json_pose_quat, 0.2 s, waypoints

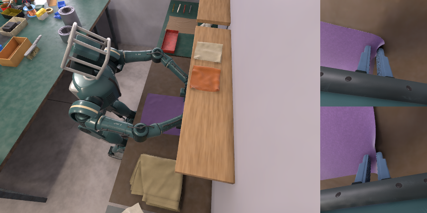R 600 -89 793, -2 0 -100, 100 2 -2, 14. L 595 170 793, -3 0 -100, 100 2 -3, 14. Base. Camera 524 -610 1929, -9 52 -85, 99 17 0
{"right": {"position": [0.600, -0.089, 0.793], "rotation": [0.008, -0.701, -0.714, 0.005], "gripper": 0.014}, "left": {"position": [0.595, 0.170, 0.793], "rotation": [0.009, -0.700, -0.714, 0.009], "gripper": 0.014}, "base": [0.000, 0.000, 0.000]}

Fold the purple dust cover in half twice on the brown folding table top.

{"right": {"position": [0.599, -0.088, 0.789], "gripper": 0.011}, "left": {"position": [0.594, 0.170, 0.789], "gripper": 0.011}}
